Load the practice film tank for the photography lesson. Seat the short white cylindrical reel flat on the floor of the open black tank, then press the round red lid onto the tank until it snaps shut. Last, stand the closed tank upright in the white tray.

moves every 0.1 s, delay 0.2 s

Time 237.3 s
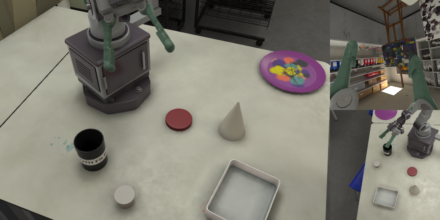C548 R491595365528558424594469511100

hold
R501504498501501499500
R503509495503503497500
R507517493505506493500
R512524491507509490500
R516529492510512484500
R517530494513517478500
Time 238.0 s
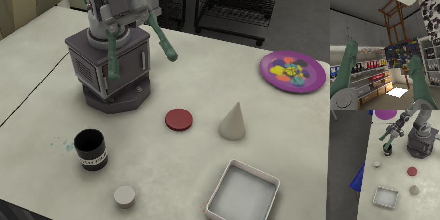C548 R494602362528561426591459501100

R516531496516522473500
R514532496518529468500
R511534497519535464500
R507535498519538466500
R502535499518540469500
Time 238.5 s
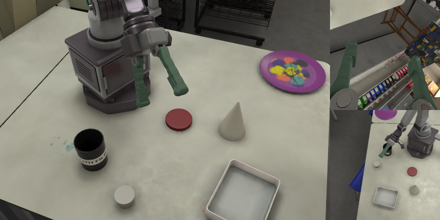C548 R502619359528567431549428450100

R498535500517541471500
R495535501515542473500
R492535502513543475500
R488535504511544477500
R484534506509545479500
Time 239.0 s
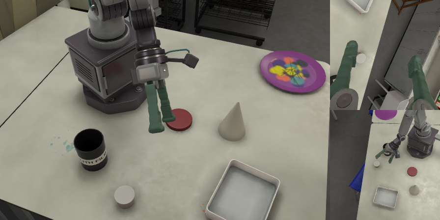C548 R501638359515575435460445427100

R482533509507545482500
R480532511505545484500
R477530512502545486500
R474528514500544488500
R473526516497544490500
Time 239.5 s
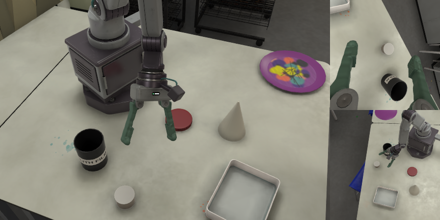C548 R490656364489580442405475483100

R472523519495543493500
R471521521493542495500
R470518523492541497500
R470515524490539498500
R472511523490535500500
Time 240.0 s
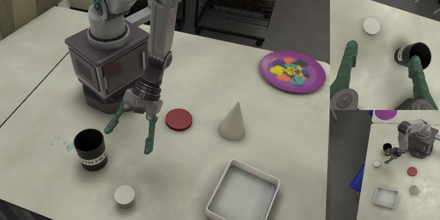C548 R475668375457578455420490559100

R477508521491528502500
R485505516494520502500
R491503510497512501500
R496501504
R499500501
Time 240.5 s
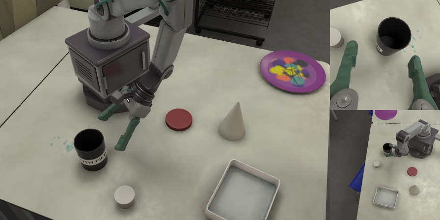C548 R464672384438572469455500589100

hold
hold
R494508498500500500500
R487516495
R481522493
R478525492
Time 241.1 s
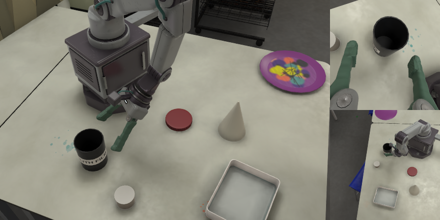C548 R461675384438572469456500590100

R481522494
R486516495
R490512495
R492510496
R495506498
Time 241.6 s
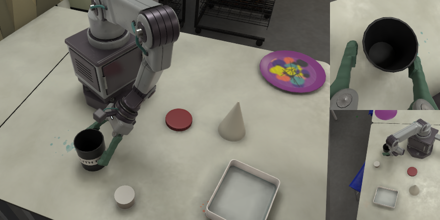C548 R452686380438572469456500590100

R498502499
hold
R500500500500500500460
R500500500500500500460
R500500500500500500460
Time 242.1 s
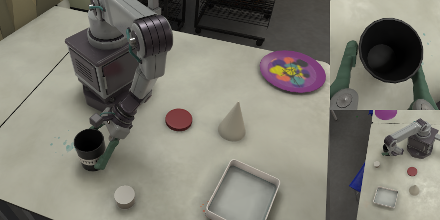C548 R451687379438572469455500590098

R500500500500500500460
R500500501500500500490
R500500501500500500490
R500500500500500500490
R500500500500500500490
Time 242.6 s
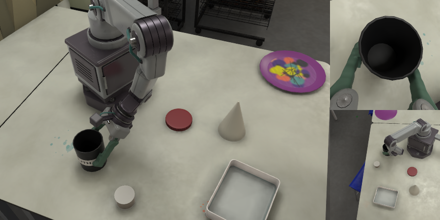C548 R451687380438572469455500590077

R500500500500500500490
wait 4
R502491499504495502500
R505482499508489504500
R512481497513478507500
R519486496518467511500
R525492494522460515500
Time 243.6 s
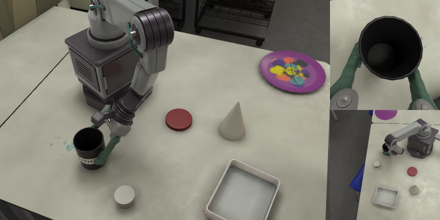C548 R453683379439572467445491583077

R528497494523456518500
R529499493523455519500
R529500494522455520500
R530500493521455521500
R530500494520455522500
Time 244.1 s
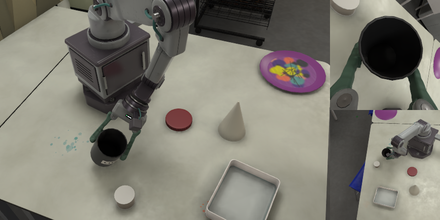C548 R467680376448571453416447513077

R530499494519455524500
R530499494518455525500
R530499493516455526500
R531500493515456527500
R531500494514456528500
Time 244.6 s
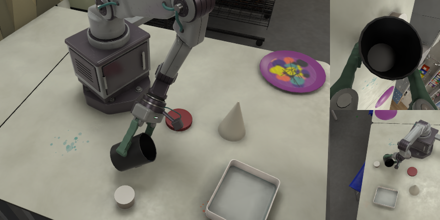C548 R483679373462571440469429436077

R530500495513456529500
R530499495512456530500
R530500494510457530500
R527503495508460528500
R523507496507464526500
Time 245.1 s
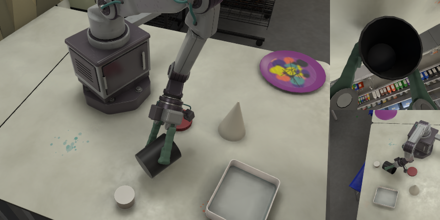C548 R499679370477570432561456434077

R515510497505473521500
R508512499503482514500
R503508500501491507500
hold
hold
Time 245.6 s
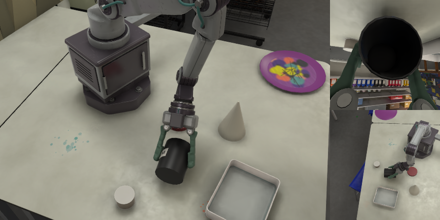C548 R508684368485569429596492472077

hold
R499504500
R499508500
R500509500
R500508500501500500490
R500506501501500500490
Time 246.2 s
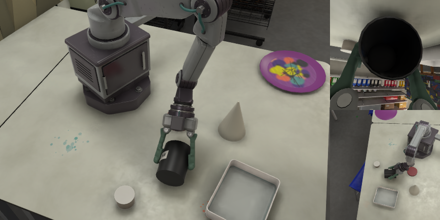C548 R508686368486569429596492473075

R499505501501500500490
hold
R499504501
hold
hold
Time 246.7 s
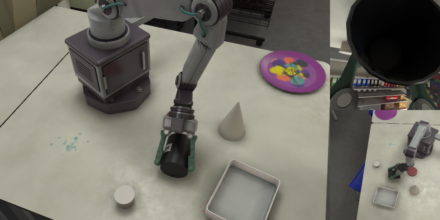C548 R508687367486569429596492473074

R499502501
R500501500501500500526
hold
hold
hold
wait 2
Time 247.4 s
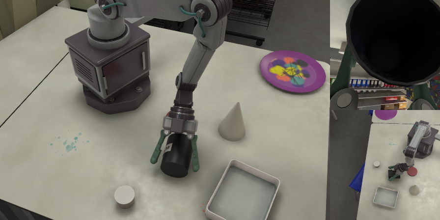C548 R508687367486569429596492473100

R500490503502501499500
R500480505504502497500
R500470507506505493500
R499465507507510489500
R494472502506520481500
R488484496503531473500
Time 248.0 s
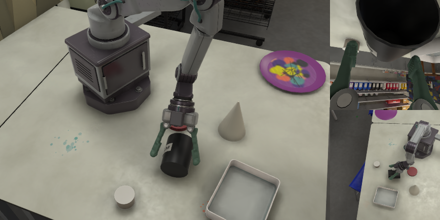C548 R508677370488575435594487467100

R485492492501537471500
R485495491501539472500
R485495491501540472500
R485495491501540473500
R485496492501540474500
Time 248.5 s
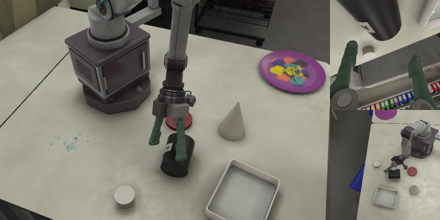C548 R502670367491583445543454423100

R485497492500540475486
R483498492499541475500
R482499493497542476500
R481501494495541477500
R480503495494540477500
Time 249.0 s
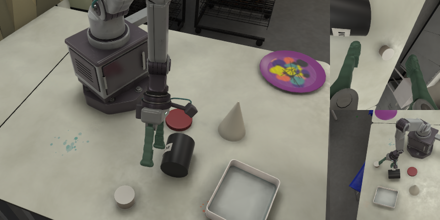C548 R493668363494587451457453423086

R479504495493539477500
R480505495492538477500
R481510494489534477500
R483517493486530479500
R488518494487523483500
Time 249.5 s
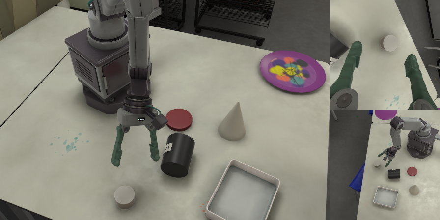C548 R482670360493583444404479480086

R493514495490514489500
R497508497494506495500
R499503499
hold
hold
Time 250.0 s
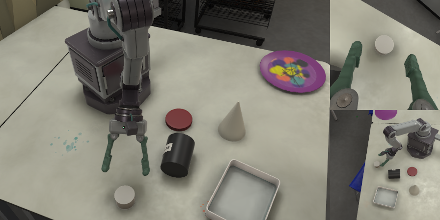C548 R477678357493573432401500511086

R499505495
R499511489
R499517484
R499519482
R498517484500501500500
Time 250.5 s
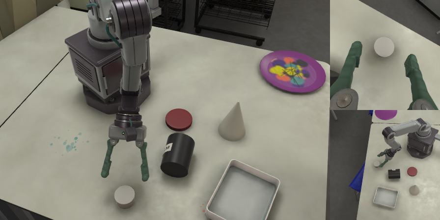C548 R477682353493573432401500510086

R498514488
R499510490
R499508492
hold
R500502499
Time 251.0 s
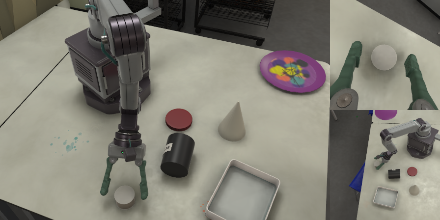C548 R476689346492573432401500511086

hold
R500500500500500500460
R500499500500500500460
R500499500500500500460
R500500500500500500460
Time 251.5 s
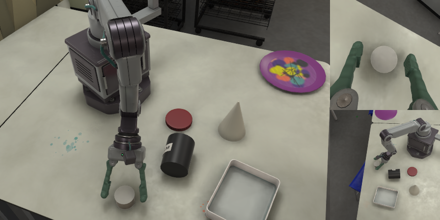C548 R476689346492573432401500511067

R500500500500500500460
R500500500500500500490
R500500500500500500490
R500500500500500500490
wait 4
R501491501500498502500
R503481502501495504500
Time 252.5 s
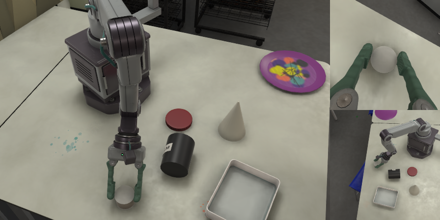C548 R476689346492573432401500511049

R508473504501491508500
R513468507501486513500
R522470513502479521500
R528475518503474526500
R532479521504471529500
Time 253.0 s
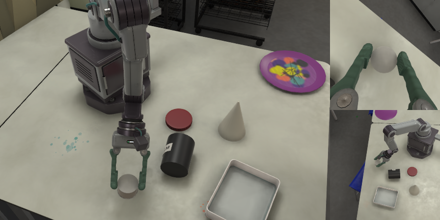C548 R482675350492573432403479489049

R532481522504469530500
R530485525504469530500
R527489528505469530500
R524493530505469530500
R521497533505470530500
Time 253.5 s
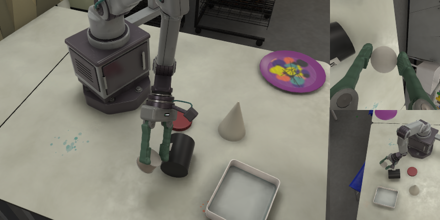C548 R499666363489573433447438442049

R520499534505470531500
R520500535505469531500
R520500535506469530500
R519501536506468531500
R517507537506467531500
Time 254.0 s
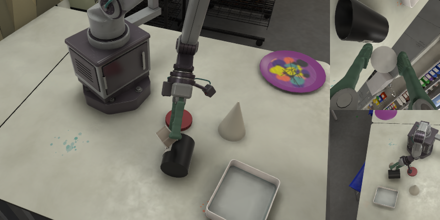C548 R510665381485572432524436427049

R515514539505466531500
R511522538504466530500
R507528533503468528500
R503533519502475522500
R501534505502483515500
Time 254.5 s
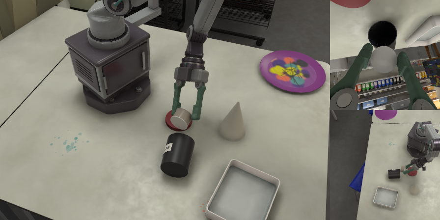C548 R517674401488569429588475460049

R499529497501490510500
R499521496501494506500
R499511497500497503500
R500503499
hold
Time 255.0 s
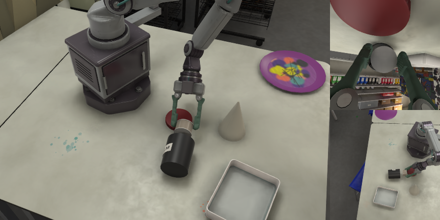C548 R517688401489568428597492478049

hold
R498503494500501500500
R497506488
R496506485500501500500
R497503486
R497502487
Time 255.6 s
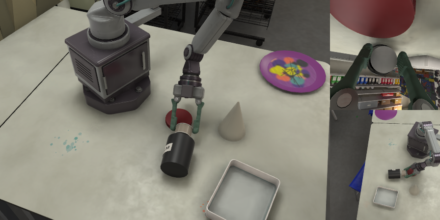C548 R516690398488568428597492477049

R497502489
R498503491
R499503493500500500540
R499501496500500500540
R499500498500500500540
